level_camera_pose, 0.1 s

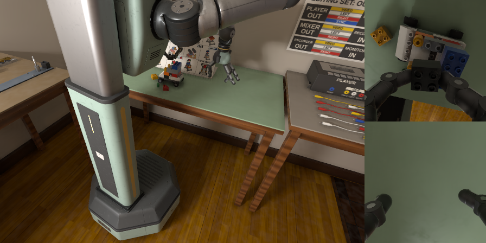R 228 484 1000, 0 100 0, 85 0 -53, 76, tips 0 -48 145, 23 103 129, 0 46 146, -23 98 133. L -34 404 1063, -2 100 1, 98 2 -18, 25, tips 0 22 144, 23 -78 145, 0 -20 146, -23 -81 144. Base. Camera 1299, 4 63 78, 100 -7 0
R557621500500600500585500447076t500500500i500500500m500500500r500500500 L491601516498600501598502482025t500500500i500500500m500500500r500500500 B500500500

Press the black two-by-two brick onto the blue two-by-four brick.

Rm500501500r500505495 L500603511499600501594501466010t500476490m500536480
